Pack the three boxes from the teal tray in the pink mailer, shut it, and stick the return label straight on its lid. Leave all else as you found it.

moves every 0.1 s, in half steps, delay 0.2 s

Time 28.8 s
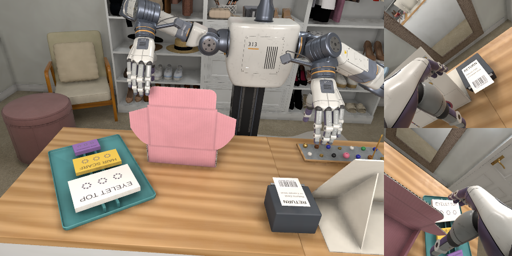C531 R467586453500600500494500400096t515488623i521606624m504606625r487607622l472604602e440545555 L585601415500600500506500600096t515512623i521394624m504394625r487393622l472396602e658584469

hold
R500496500 L524492505
R500490500 L560480516
R502486500 L592470522
R504484501 L603466526
R502484500 L603466526
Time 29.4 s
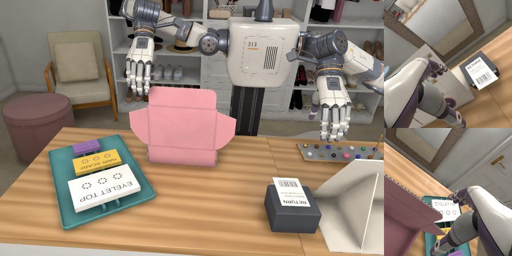C531 R467585453500600500494500400096t515488623i521606624m504606625r487607622l472604602e440545555 L589599416500600500506500600096t515512623i521394624m504394625r487393622l472396602e661584471

R498484500 L600466525
R498484500 L598466525e575486546
R498484500 L600466525e572486550
R502484500 L602466526e570486554
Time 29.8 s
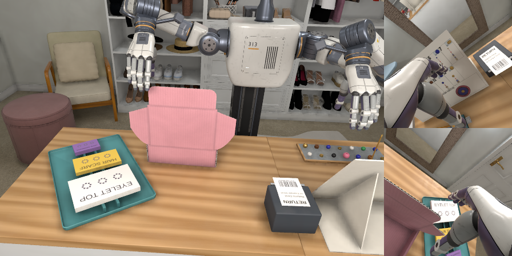C531 R467582453500600500494500400096t515488623i521606624m504606625r487607622l472604602e441544555 L611592422500600500506500600096t515512623i521394624m504394625r487393622l472396602e677583478

R502484500 L600466525
R500490500 L576476518
L539488509
hold
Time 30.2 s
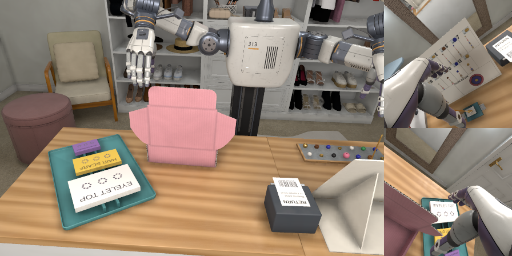C531 R467579453500600500495500400096t515488623i521606624m504606625r487607622l472604602e442542555 L631585427500600500506500600096t515512623i521394624m504394625r487393622l472396602e690581488

hold
hold
B500499500
B500493502
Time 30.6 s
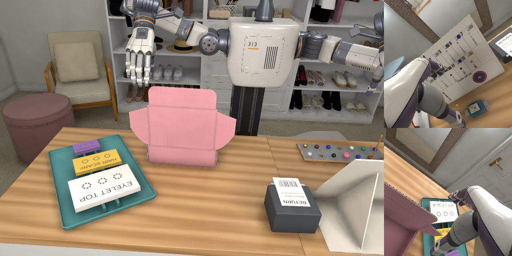C531 R467579453500600500494500400096t515488623i521606624m504606625r487607622l472604602e442542555 L633585427500600500506500600096t515512623i521394624m504394625r487393622l472396602e693581491

L500500500 B500482505
B500469508
B500458510
B499449513
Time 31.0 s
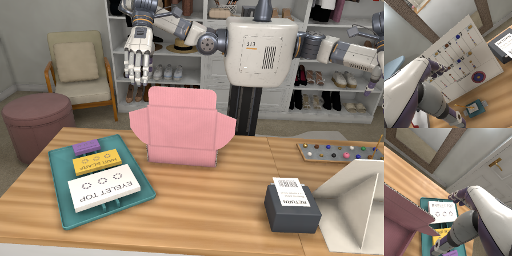C531 R465578452499600500495500400096t515488623i521606624m504606625r487607622l472604602e439542554 L631585428499600500505500600096t515512623i521394624m504394625r487393622l472396602e690580492

B499442515
B498436517
B497434517
B497433517
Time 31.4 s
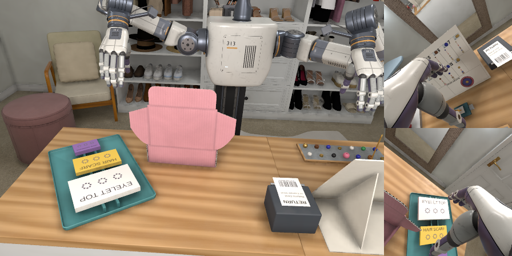C531 R446578449500600500499500400096t515488623i521606624m504606625r487607622l472604602e419542551 L613585432500600500501500600096t515512623i521394624m504394625r487393622l472396602e673581498

B496435516
B495440516
B495447514
B495456512
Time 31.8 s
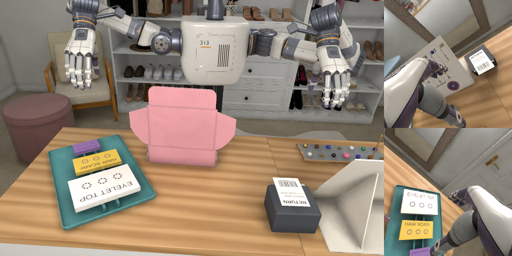C531 R426579446500600500504500400096t515488623i521606624m504606625r487607622l472604602e392542546 L594584436500600500496500600096t515512623i521394624m504394625r487393622l472396602e648581505

B496466509
B497476506
B499488503
hold
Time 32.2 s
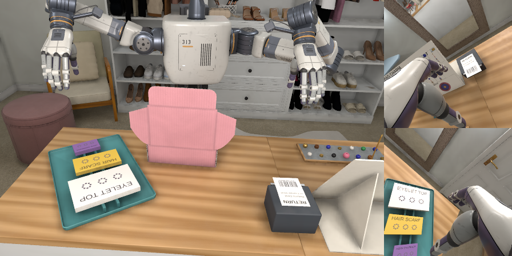C531 R411579444500600500507500400096t515488623i521606624m504606625r487607622l472604602e373542542 L579584440500600500493500600096t515512623i521394624m504394625r487393622l472396602e631580511

hold
hold
R500498502
hold
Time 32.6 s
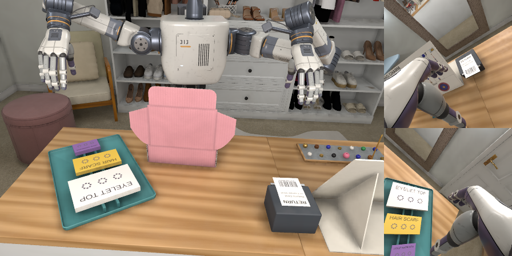C531 R409578443500600500508500400096t515488623i521606624m504606625r487607622l472604602e370542541 L578585440500600500492500600096t515512623i521394624m504394625r487393622l472396602e628580512

hold
hold
hold
hold
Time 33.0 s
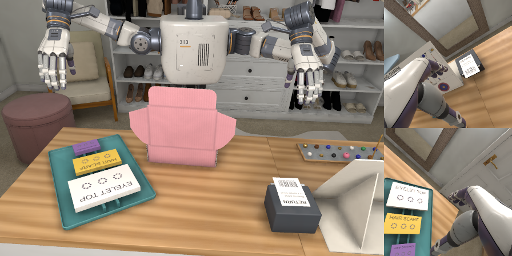C531 R409578444500600500508500400096t515488623i521606624m504606625r487607622l472604602e370542541 L577584440500600500492500600096t515512623i521394624m504394625r487393622l472396602e628580512

hold
R496500501500502498500
R493500505501504496500
R491500507499506494500
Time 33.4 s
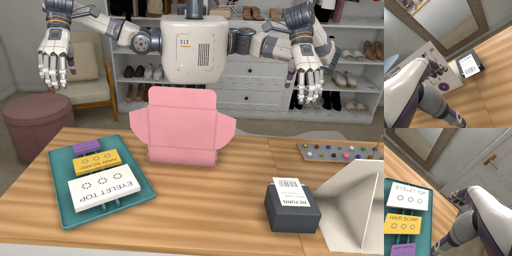C531 R409578444500600500508500400096t515488623i521606624m504606625r487607622l472604602e370542541 L577585440500600500492500600096t515512623i521394624m504394625r487393622l472396602e628581512

R491500509499506492500e492514513
R489500511499508490500e490518515
R488502513500508486500e487526519
R488504513500510484500e486534516
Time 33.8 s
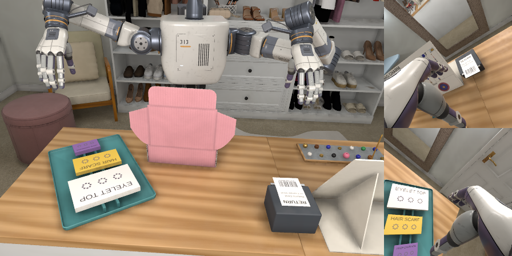C531 R407578445505600500504499400096t515488623i521606624m504606625r487607622l472604602e369544543 L577585440500600500492500600096t515512623i521394624m504394625r487393622l472396602e628581512

R488506513500510482500e486538514
R492506513500510482500e486538514
R496506514501510478500e486544512
R502508512501508478500e487548508
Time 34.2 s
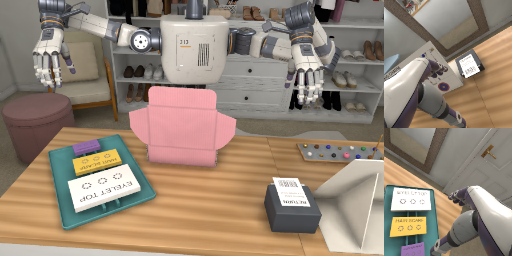C531 R406579447514599499498499400096t515488623i521606624m504606625r487607622l472604602e366550546 L577585440500600500492500600096t515512623i521394624m504394625r487393622l472396602e628581512

R507508511501508476500
R515508508503506474500
R524508505504504472500e491556491
R532508502504502472500e494556481
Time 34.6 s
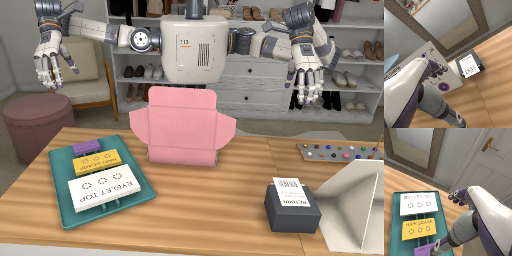C531 R407580450531595498492501400096t515488623i521606624m504606625r487607622l472604602e364560548 L577585440500600500492500600096t515512623i521394624m504394625r487393622l472396602e628580512

R542504500504500472500e494562471
R551502499505498474500e501556466
R561496496505494476500e502556456
R571492497505490476500e507548448 Le502496500
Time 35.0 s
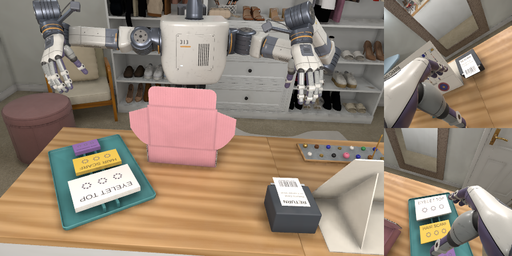C531 R413581450546589500491504401096t515488623i521606624m504606625r487607622l472604602e362571545 L577585440500600500492500600096t515512623i521394624m504394625r487393622l472396602e628581512

R579484496505488478500e510538441
R589478500504486482500e515530435
R595472500504484486500e520522428
R598468505505482491500e524510423
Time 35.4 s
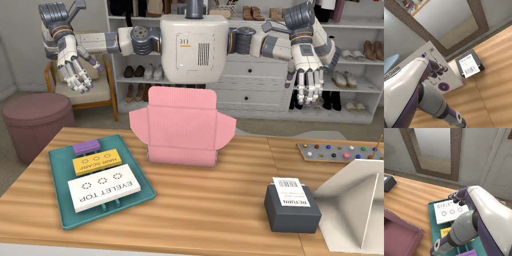C531 R429579450560579507498509400096t515488623i521606624m504606625r487607622l472604602e364580535 L577585440500600500492500600096t515512623i521394624m504394625r487393622l472396602e628580512

R602464509505482493500e529498421
R603462516504482499500e533486420
R604460522504482503500e534470424
R601460528501482506500e538460426
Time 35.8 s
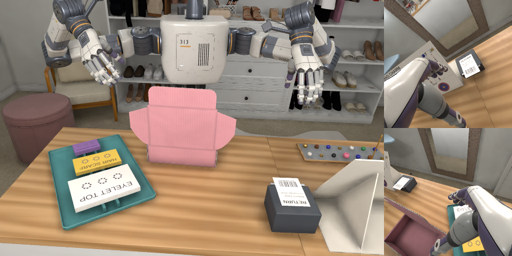C531 R448572452564575516510512401096t515488623i521606624m504606625r487607622l472604602e368583520 L577585440500600500492500600096t515512623i521394624m504394625r487393622l472396602e628580512

R598460533501482510500e541450433 Le502496502
R592464538498484514500e542440441
R585466542498486518500e546434446
R579468543495490520500e546424456
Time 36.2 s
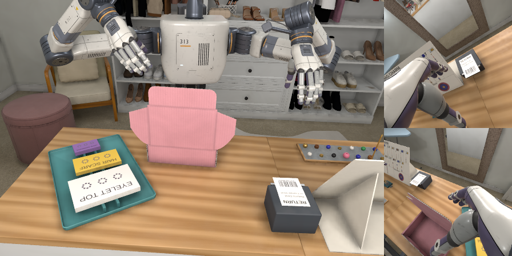C531 R467565458557578525522514403096t515488623i521606624m504606625r487607622l472604602e376575506 L577585440500600500492500600096t515512623i521394624m504394625r487393622l472396602e628580512

R573474542495492522500e547420464
R565478543493494525500e546416474
R557482542493498525500e547416482
R549484539490500527500e546416490
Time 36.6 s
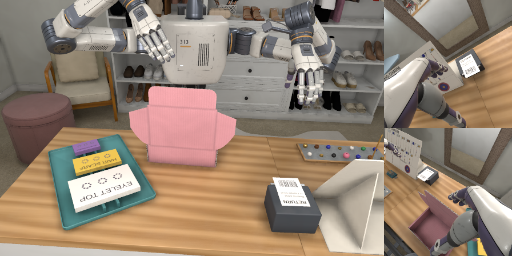C531 R480560465546585526526515405096t515488623i521606624m504606625r487607622l472604602e385561497 L577585440500600500492500600096t515512623i521394624m504394625r487393622l472396602e628580512

R540488536491502525500e544418500
R534492533489504525500e542422506
R527494528489506523500e539426513
R521496525487508522500e538430517
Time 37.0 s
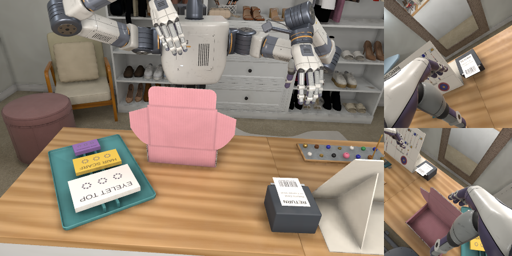C531 R490557473528594520523513404096t515488623i521606624m504606625r487607622l472604602e394545494 L577585440500600500492500600096t515512623i521394624m504394625r487393622l472396602e628580512

R517496520487508522500e536436519
R514496518487508520500e536440521
R510496515490508517500e531448522
R506496513490508515500e525454524
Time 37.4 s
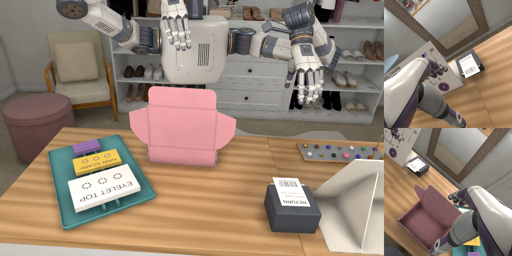C531 R494556478514599510517508402096t515488623i521606624m504606625r487607622l472604602e401531497 L577585440500600500492500600096t515512623i521394624m504394625r487393622l472396602e628580512

R503496510492508513500e523462521
R501498508492506511500e520468519
R501498506493506509500e516476516
R501498504495504507500
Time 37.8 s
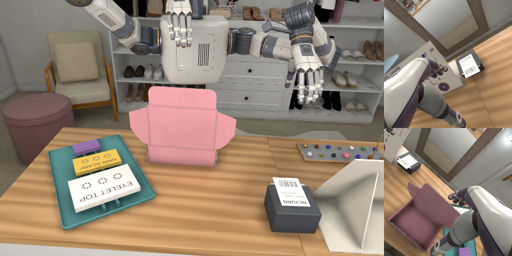C531 R495556480504600504511503401096t515488623i521606624m504606625r487607622l472604602e407522502 L577585440500600500492500600096t515512623i521394624m504394625r487393622l472396602e628580512

R500498502497504504500
R500500500
hold
hold
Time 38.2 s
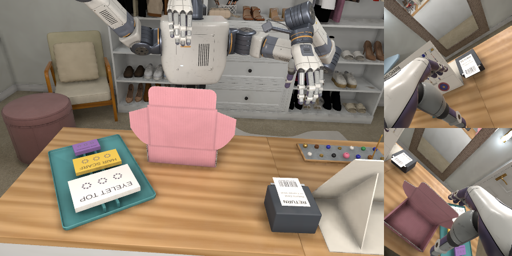C531 R495555480500600501508501400096t515488623i521606624m504606625r487607622l472604602e409519504 L577585440500600500492500600096t515512623i521394624m504394625r487393622l472396602e628580512

hold
R510542503500502500500t500505501i500495501m500494500r500494500l500496502e507500495
R517584506500506500500t500511501i500488501m500488500r500488500l500491505e516502484
R521612509500508502500t500512501i500486501m500488500r500488500
R523612509500508500500t500513500i500489500m500488500r500488500l501494503
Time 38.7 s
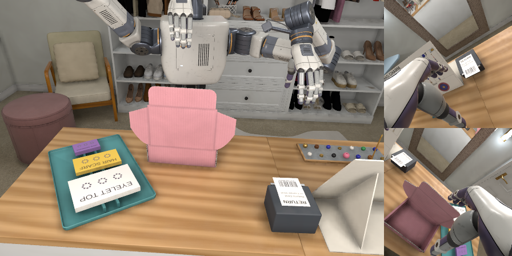C531 R496560481500600501507501400096t515491624i521602625m504603625r488603622l472602604e410518504 L577584440500600500492500600096t515512623i521394624m504394625r487393622l472396602e628580512

R523612509500506500500t500512500i500489500m500488500r500488500l501491503
R523612509500506500500t500512500i500489500m500488500r500488500l500490502
R521612511500508500500t500512500i500489500m500488500r500488500l500488501e560512462
R523612511500508500500t500511500i500488500m500488500r500488500l500488500e568514461
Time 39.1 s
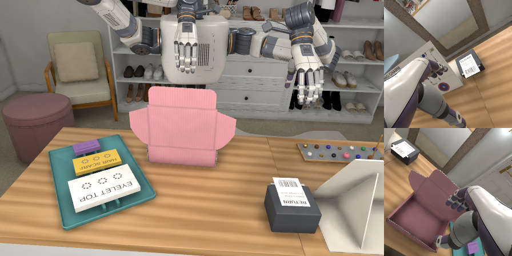C531 R500582482500600500502500400063t515508624i521585626m504586625r488586622l473590609e416520497 L577585440500600500492500600096t515512623i521394624m504394625r487393622l472396602e628580512

R523610509498508500500t500510500i500489500m500489500r500489500l500488500e572520457
R523610509498508500500t500508500i500494500m500495500r500495500l500494500e579530454
R521610509500508500500t500502500i500497500m500496500r500497500l500496500e583538454
R521610509500508500500m500499500l500498500e585546455
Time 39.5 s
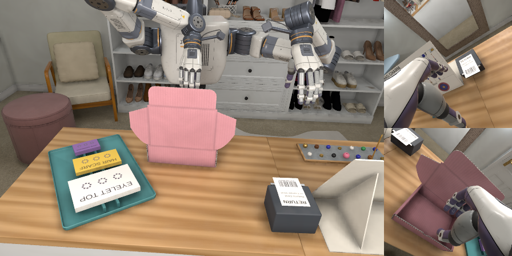C531 R504604484500600500496500400036t515521625i521571626m504572625r488572622l472575609e429523489 L577585440500600500492500600096t515512623i521394624m504394625r487393622l472396602e628580512

R521610509500508500500t500503499i500497499m500498499e586556457
R521604509500506500500t500501500i500499500m500499500e582560462
R513568506500504500500t500504500i500498500m500499500
R506530503t500500501i500501500m500500501
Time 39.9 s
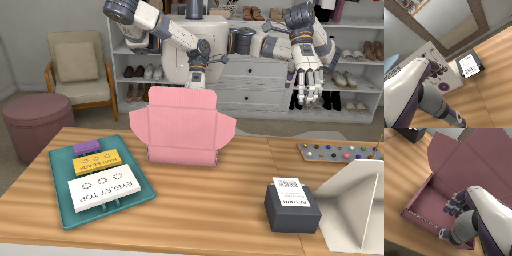C531 R508623486500600500492500400032t515523624i521569625m504570625r488570622l472572609e446532481 L577585440500600500492500600096t515512623i521394624m504394625r487393622l472396602e628580512

hold
Rt500499500
hold
R500512500t500504499i500499500m500498499r500496500l500496500e499520490
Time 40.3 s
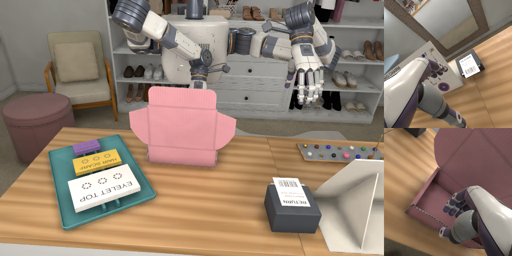C531 R510632487500600500490500401030t515524625i521569625m504569626r488570622l472572609e453538478 L577585440500600500492500600096t515512623i521394624m504394625r487393622l472396602e628580512

R500536500t501511498i500496499m500497499e498562471
R498552500t500504499i500499500m500498499e495588463
R498554498t501509498i500496499m500497499e494590467
R500548500t500499500i500501500m500499500e492580473
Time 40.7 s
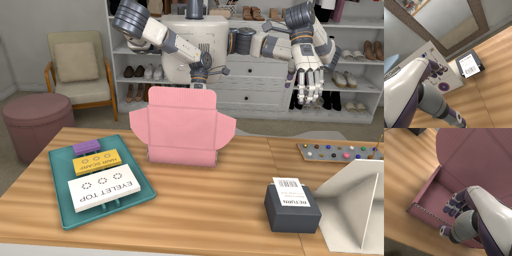C531 R510636487500600500490500401021t516531624i521567625m504567625r488567622l472569609e453542475 L577585440500600500492500600096t515512623i521394624m504394625r487393622l472396602e628580512

R500544502t500506499i500497500m500498500e496566481
R500532502t499497501i500501501m500501501
R500518500t500504500i500497500m500499500
Rt499494501i500500501m500500501
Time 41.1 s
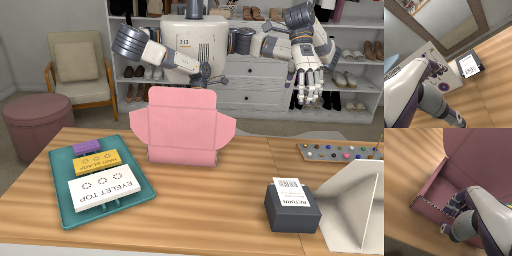C531 R509645487500600500490500401016t516534623i521565625m504565625r488566622l472568609e452558470 L577585440500600500492500600096t515512623i521394624m504394625r487393622l472396602e628580512

hold
Rt499494501i500501500
Rt500502501i500494500m500494500r500495500l500495500
hold
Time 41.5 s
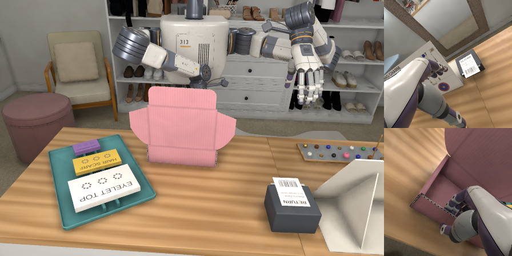C531 R509647487500600500490500401020t515531624i521565626m504565626r488566622l472568609e452561470 L577585440500600500492500600096t515512623i521394624m504394625r487393622l472396602e628580512

Rt500505500i500494500m500494499r500495500l500495500
Rt500505500i500493500m500494500r500495500l500495500
Rt500505500i500493500m500494500r500495500l500495500
Rt500505500i500493500m500494500r500494500l500495500
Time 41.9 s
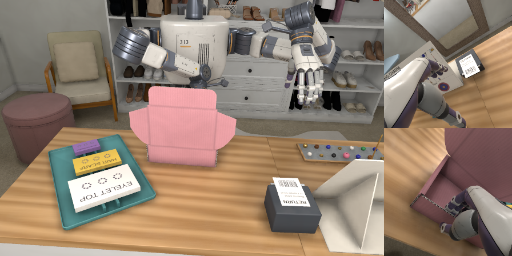C531 R509646487500600500490500401011t515533624i521559626m504559625r488561622l472563609e452561470 L577585440500600500492500600096t515512623i521394624m504394625r487393622l472396602e628580512

Rt500505500i500498499m500494499r500494500l500495500
Rt500505500r500495500l500495500
Rt501507498i500493498m500498499r500493500l501492500
Rt502520492i499487496m500495497r500497498
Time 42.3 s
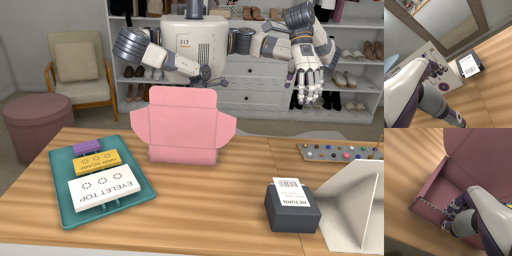C531 R509646487500600500490500401001t515537625i521553626m504553626r488554622l472556609e452561470 L577585440500600500492500600096t515512623i521394624m504394625r487393622l472396602e628580512

Rt504531484i498481492m501492495r501494497
Rt504534482i498482491m501492495r501494497
Rt504534482i497480490m501491495r501496498
Rt504533483i498479490m500491496l500498499
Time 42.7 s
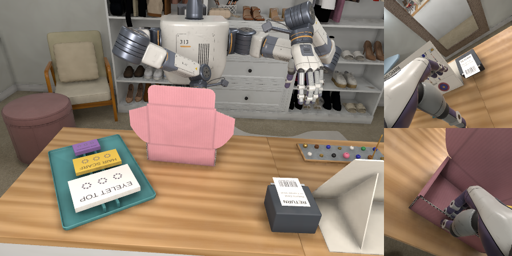C531 R509646487500600500490500400000t515539624i521551626m504552625r487551622l472550610e452561470 L577585440500600500492500600096t515512623i521394624m504394625r487393622l472396602e628580512

Rr501496498
Rr501497499
hold
hold
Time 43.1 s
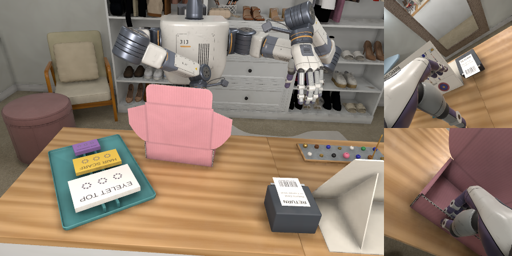C531 R509646487500600500490500401000t516539624i521552626m504551625r488550621l472549609e452561470 L577585440500600500492500600096t515512623i521394624m504394625r487393622l472396602e628580512

R498500488500484500500e466516496
R493500477500470500500e438516496
R490500468500460500500e423514500
R490500468500458500500e419514503
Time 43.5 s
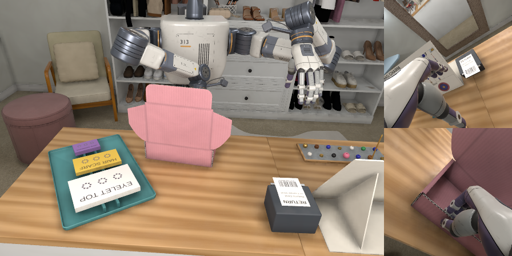C531 R509646486500600500496500400000t516540624i521552626m503550625r488549621l472548609e451561469 L578585440500600500492500600096t515512623i521394624m504394625r487393622l472396602e628580512

R492500469500458500500e417508505
R490500468500458500500t503533483i498477489m501493496r500499500l501500500e424496512
R488500468500458500500e433484517
R486500468500458500500e433480519
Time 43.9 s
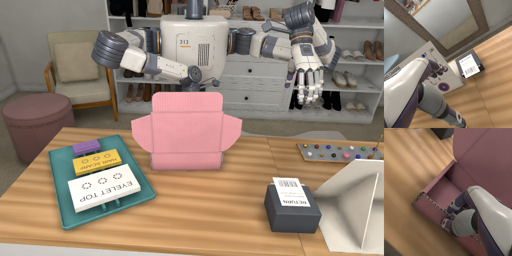C531 R508646480500600500520500402000t516540624i521552626m503550625r488549621l472548609e435564470 L577584440500600500492500600096t515512623i521394624m504394625r487393622l472396602e628580512

R486500468500458498500e437480522
R486500466500458498500
R486500466500458500500
R486500466500460500500m501494497r500497498
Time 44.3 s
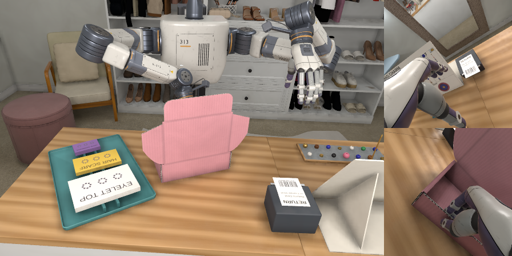C531 R505646473500600500550500413000t516540624i521552626m504550625r488549621l473548609e423561473 L577584440500600500492500600096t515512623i521394624m504394625r487393622l472396602e628580512

R484500466500460500500
R483500463500460500500
R481500461500458500500e467488520
R483500461502458500500e472496516
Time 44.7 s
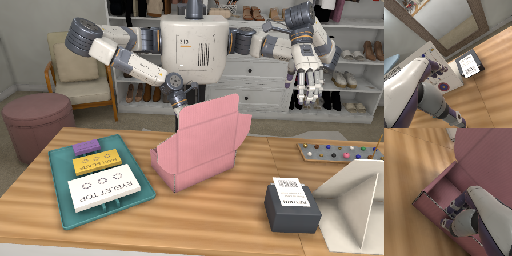C531 R502646467500600500572500430000t516540624i521552626m504550625r488548621l473548609e414557477 L577585440500600500492500600096t515512623i521394624m504394625r487393622l472396602e628580512

R481502457502458500500e482494512
R479502457500458500500e501476508
R481500457498462500500t502533483r500498499e505474505
R485500460498468500500e496500501
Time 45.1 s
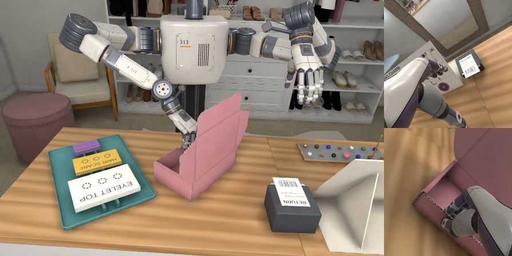C531 R499647459500600501588501453000t516540624i521552626m504550625r488548620l473548609e408555480 L577585440500600500492500600096t515512623i521394624m504394625r487393622l472396602e628580512

R487500462498468500500e478542499
R483502461500464500500
R481500457500458500500
R482500455500458500500
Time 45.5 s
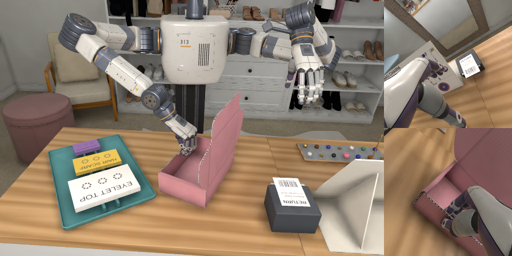C531 R496646451500600500596500474000t516540624i521552626m504550625r487548620l473548609e407555481 L577585440500600500492500600096t515512623i521394624m504394625r487393622l472396602e628580512

R484500453500456500500
R486500454500458500500t501532483i498476488
R487500460500462500500
R491500475500476500500
